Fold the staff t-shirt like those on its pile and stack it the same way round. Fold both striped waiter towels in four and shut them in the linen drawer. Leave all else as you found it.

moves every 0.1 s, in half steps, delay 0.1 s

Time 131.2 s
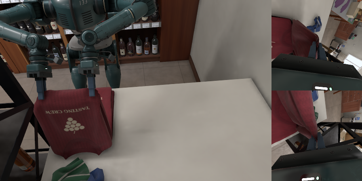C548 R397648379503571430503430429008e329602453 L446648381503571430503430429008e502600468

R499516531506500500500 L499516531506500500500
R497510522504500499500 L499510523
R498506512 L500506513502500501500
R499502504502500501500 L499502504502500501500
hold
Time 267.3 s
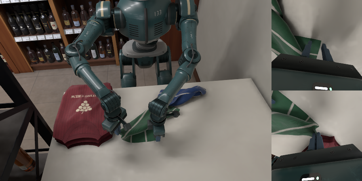C548 R463703371500600500445500417003e422635432 L510718375500600499506499400034e550653437

hold
L500506500
L499518502
L497524501502502501500
L498520499
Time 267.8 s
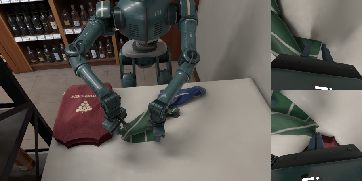C548 R464703371500600500445500416003e422635432 L510721375500600500506500400034e549654438

L500514500
L500512500
L500510500
L500508500
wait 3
L500506500
hold
hold
L500506500500498500497
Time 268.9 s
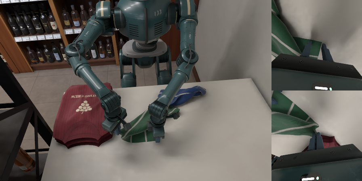C548 R464703371500600500445500416003e422635432 L510721375500600501505501400034e548654438

L500508500
L500508500498500499497
hold
L501508498499500502497
hold
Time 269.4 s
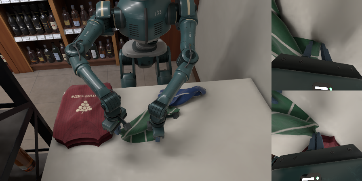C548 R464703371500600500445500416003e422635432 L509721375500600500505500400026e548654438

L503506499500500500497
hold
L503508499498500499497
hold
L503506499500498500497
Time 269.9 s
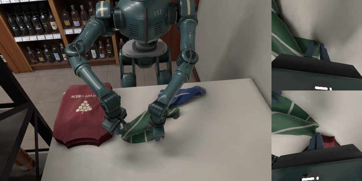C548 R463703371500600500445500417003e422635432 L509721375500600500505500400020e549654438

hold
L503508499498500499497
hold
L503506499500500500497
hold
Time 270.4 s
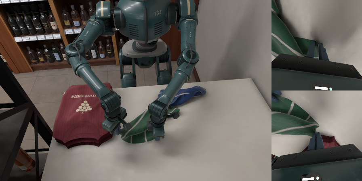C548 R464703371500600500445500416003e422635432 L509721375500600500505500400013e549654438

L503508499500500500497
hold
L503506499498500499497
hold
L503508499500500500497
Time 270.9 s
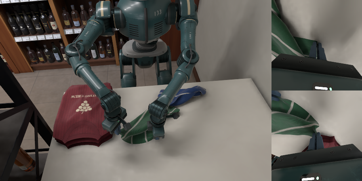C548 R463703371500600500445500416003e422635432 L509721375499600500505500400003e549654438

hold
hold
L503506499501498498507
hold
L503506499500500500500
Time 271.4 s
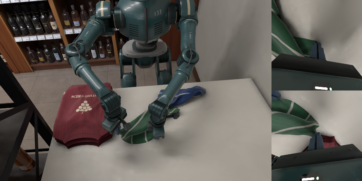C548 R464703371500600500445500416003e422635432 L509721375500600500506500400003e548654438

hold
hold
hold
hold
R500498500500496500500 L506492502498500499492
R502494501500492500500 L510476503
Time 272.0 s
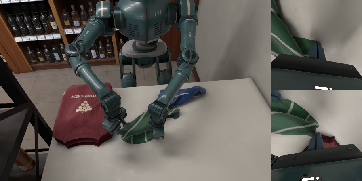C548 R463703371500600500446500416003e422635432 L510721375500600500505500400003e550654438

R503488503500486500500 L513458504501498498500
R505484506500480500500 L515444505
R506480508500474500500 L518440508
R507476511500470500500 L524440512500500500500
R508472515500468500500 L525440514
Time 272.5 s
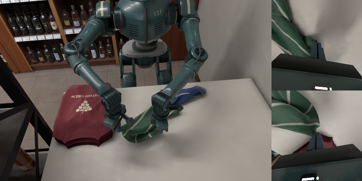C548 R465698373500600500464500407003e421633433 L514707377501600500506500400002e560649436

R507468517500468500500 L523440514
R509464519500470500500 L522442517498500499500
R512458523497474501500 L521440519496502501500
R512454527496476501500 L520440523496502501500
R511452526496478501500 L520440523496500499500
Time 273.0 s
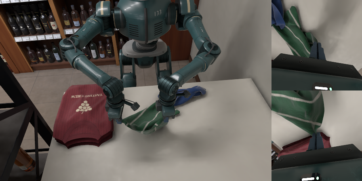C548 R468686379500600497492497400003e417627434 L521689382500600496505496400002e573644436

R511452526496478499500 L519442525496500499500
R510452528496480499500 L517442524496502501500
R510450528496488501500 L519442527
R512446529496494501500 L517442526496500499500
R512444529497498501500 L516444528496500499500e529462507
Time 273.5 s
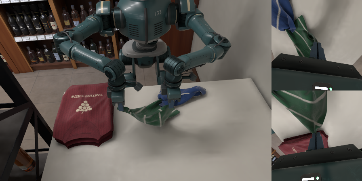C548 R471672387501600493505493400003e412620437 L526673389501600492505492400002e582638438

R509444530497500501500 L516444530496500499500e534446513
R509442530496500501500 L516442530496500501500e535442515
R509442530494500500500 L514442530496500501500e529448515
R512444529 L514444530496500499500e527444519
R510444528496500499500 L514444530496500499500e526438523
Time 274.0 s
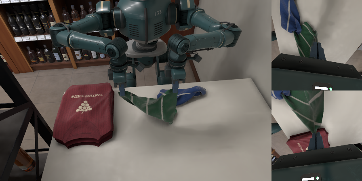C548 R474658394500599489504489401003e411613440 L529659397501599488505488401002e590623442

R510442528496500499500 L512442529496500501500e521446521
R507442530496500501500 L510440528496500501500e516446522
R507442530494500500500 L510442528494500498500e515444526
R506444527494500500500 L510444528494500498500e514446528
R505452523 L507454523e510460522
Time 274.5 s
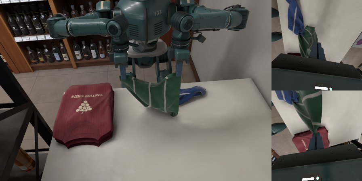C548 R476642402501599484504484401003e410605443 L532643404501599483505483401002e595608449

R503466516497500501500 L504466514497500501500e507468519
R502484507 L502484507
L501494503
L500500500
hold
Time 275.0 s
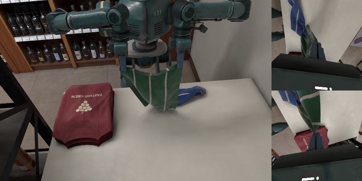C548 R477637404500599483504483402003e411602444 L533638406501598482505482402002e596603452

hold
hold
hold
hold
hold
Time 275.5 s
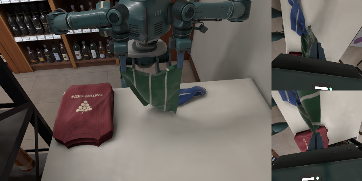C548 R477637404500599483504483402003e411602444 L533638406501598482505482402002e596603451

hold
hold
hold
hold
hold
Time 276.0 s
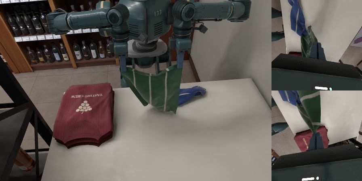C548 R477637404500599483504483402003e411602444 L533638406501598482505482402002e596603451

hold
hold
hold
hold
hold
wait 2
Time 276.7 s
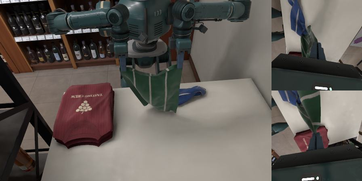C548 R477637404500599483504483402003e411602444 L533638406501598482505482402002e596603451

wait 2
R506500502 L508498502
R513500506 L515498507
R522498511 L525498512
R527498515 L531496514
R529498515 L535496515
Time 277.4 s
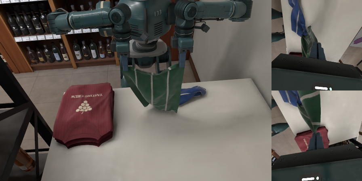C548 R480637406500599483504483402003e413602443 L537638408501598482505482402002e600604454

R527498515 L535496515e528492526
R527498515 L535496515e528484532
R529498515 L533496515e527492527
R529498515498500499500 L532496517501502498500e526500523
R527498513 L533496515
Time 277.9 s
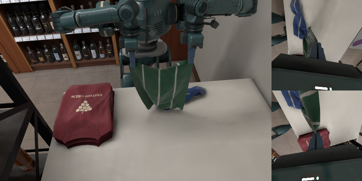C548 R488637410501599483504483402003e419600441 L546637412501598482505482402002e608603461

R522498511 L526498510500500500500
R516498509 L518498508
L511498506
R502500501
L500500500
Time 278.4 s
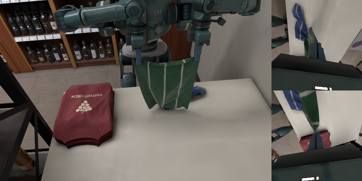C548 R492636412501598482504482402003e421599441 L552636415501598483504483402002e611604464

hold
hold
hold
hold
hold
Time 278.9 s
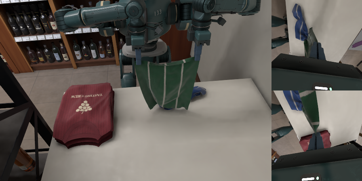C548 R492636412501598482504482402003e421599441 L551636415501598483504483402002e611604464

hold
hold
hold
hold
hold
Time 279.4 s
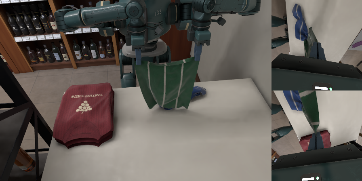C548 R492636412501598482504482402003e421599441 L551636415501598483504483402002e611604464

hold
hold
hold
hold
hold
R501504490498500499500 L500504487496500499500
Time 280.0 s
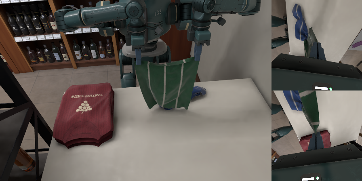C548 R492636412501598482504482402003e421599441 L551636415501598483504483402002e611604464

R502510475494500500500 L500508475494500500500
R500516460490498499500 L500514460491500501500
R501518452488498498500 L501518450487500500500
R502520448488500498500 L502522448485500500500
R502520446485500500500 L502522448485500500500
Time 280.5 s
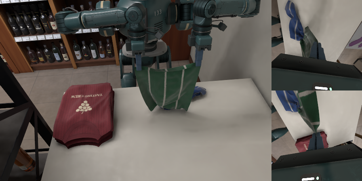C548 R492640403502597475505475403003e422601439 L552640405501597475504475403002e610606461

R502524448485500500500 L502524448487500500500
R501526450487500500500 L500524448487500500500
R501528450487500500500 L499526449485500500500
R502530453485500500500e501510496 L501530452484500499500
R502530454484500497500 L502532454485500500500
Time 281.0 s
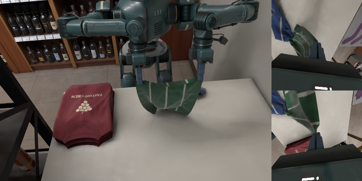C548 R493648388501593462504462407003e423605437 L552648390502592462504462408002e609610458

R502530454484500497500 L501532456485500500500
R499534456485500500500 L499534456485500500500
R501536456487500500500 L499534456485500500500e493512489
R501534456487500500500 L501534456485500500500
R501534456486500498500 L501534456485500500500
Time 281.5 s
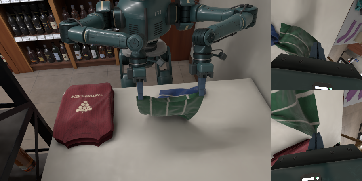C548 R493657376502587451504451413003e424610435 L552657378502587450504450413002e607614455

R501534458486500498500 L501536458487500500500
R501536458487500500500 L501536458487500500500
R503536459487500500500 L500536460488500498500
R502538461490500499500 L500536460490500499500
R499538462490500499500 L500538460490500499500
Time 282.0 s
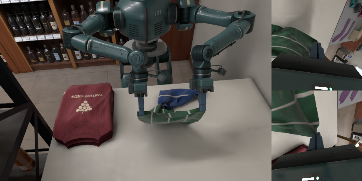C548 R493667364502581441504441419003e426617433 L552667367503581441503441419002e605620452

R499540462490500499500 L501540463492500499500
R501540463492500499500 L501540465492500499500
R501538463492500499500 L501538463491500501500e485516487
R501540463492500499500 L499540462491500501500
R501540463490500499500 L501538465490500499500
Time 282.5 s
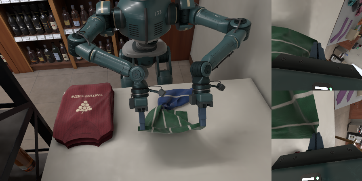C548 R493678354502576435504435424003e430624431 L552678357503576435503435424002e601626448

R501538463490500499500 L501540465490500499500
R501538465490500499500 L501540463492500499500
R499538462492500499500 L501540463492500499500
R501540463494500498500 L499540464492500499500
R501540463494500498500 L501540465494500500500
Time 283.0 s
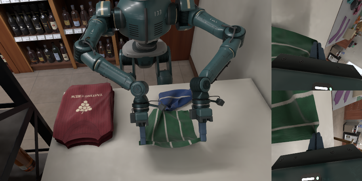C548 R493688345503571430503430429003e435632429 L552688348503571430503430429002e596634444

R501540465 L501540465496500501500
R501538465496498501500 L499538462496500501500
R501538463496500501500 L501538463
R502540461494500498500 L501540463496500499500
R503538463 L501538465496500499500
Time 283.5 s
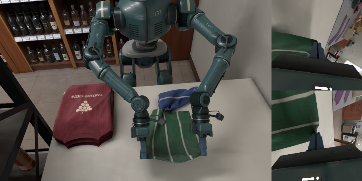C548 R493699335503569427503427431003e445641429 L553699338503569427503427431002e586642440

R501530471496500499500 L501532471496500499500
R500520479 L500522479
R499510489 L499510489
L499502497
R500500500
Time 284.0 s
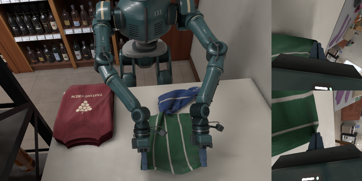C548 R493705329504567426503426433003e452646430 L552705332503567426502426433002e580646439

hold
hold
hold
hold
R499494510502500501500 L499494508
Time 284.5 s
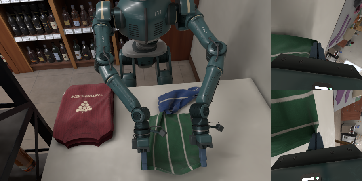C548 R493705330504567426503426433003e452647430 L553705332503567426502426433002e580646439

R500486521504500501500 L500486521504498501500e525478508
R498474533506500502500 L502476534506498502500e537466510
R499470544508500501500 L501468544508500501500e543466511
R498468547508500501500 L499468548510500501500
R499468548510500501500 L499468548510500501500
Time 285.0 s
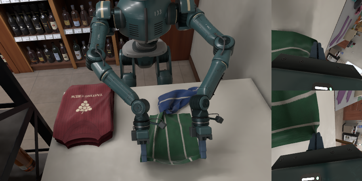C548 R493698340503572430504430428003e441639429 L553698343503572430504430428002e590639441

R499470548510500501500 L499468548510500501500
R499470548510500501500 L499470548510500501500
R499472550510500501500 L499472548511500499500
R501472551512502502500 L499472548511500499500
R501472551512502502500e482466505 L499472550512500502500
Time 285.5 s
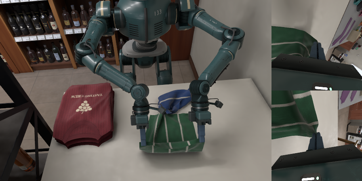C548 R493690352502577437504437423003e433631430 L552690355503577437504437423002e599633446

R501476551513500500500 L499474550512500502500e522472515
R500488552515500500500 L498488552513500500500
R504504554515500500500 L500504554515500500500
R506520552515500500500 L502522553516500501500
R505528550516500501500 L501528551516500501500
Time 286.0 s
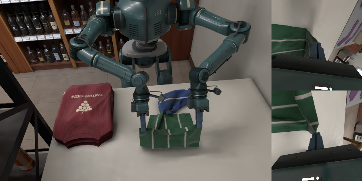C548 R494689366502585447504447416003e429627431 L552689369502585447504447415002e604629450

R505534550516500501500 L499534550516500501500
R507536550516500501500 L499534548517500499500
R508536549516500501500 L499536548516500501500
R510536547516500501500 L500538546516500501500
R513538546516500501500 L499538544516500501500e503504503
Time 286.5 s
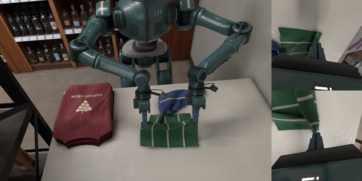C548 R496698380501592460504460408003e428630431 L552698382502592460505460408002e607632452

R513540544516500501500 L497538543516500501500
R512540542516500501500 L497538541516500501500
R512536542516500501500 L497538541516500501500
R510530535515500500500 L498532533513500500500
R507522523508500501500 L498522525509500499500
